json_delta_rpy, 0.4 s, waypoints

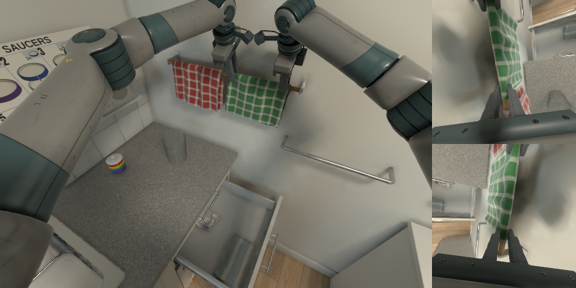R 816 -114 1362, 44 -15 -88, 83 -29 47, 20. L 881 75 1360, 44 -15 -88, -84 29 -47, 19. Base. Head 10 42. Camera 142 14 1671, 73 13 -67, 17 -99 0

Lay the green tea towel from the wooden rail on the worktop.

{"right": {"position": {"x": -4.1, "y": 1.8, "z": 9.4}, "rotation": {"roll": 0.1, "pitch": -0.4, "yaw": 0.7}, "grip": 0.13}, "left": {"position": {"x": -4.2, "y": 1.0, "z": 8.5}, "rotation": {"roll": -0.2, "pitch": -0.3, "yaw": -0.3}, "grip": 0.13}, "base": {"forward": 0.0, "left": 0.6, "turn_left": 0.0}, "head": {"pan": -0.1, "tilt": 0.0}}
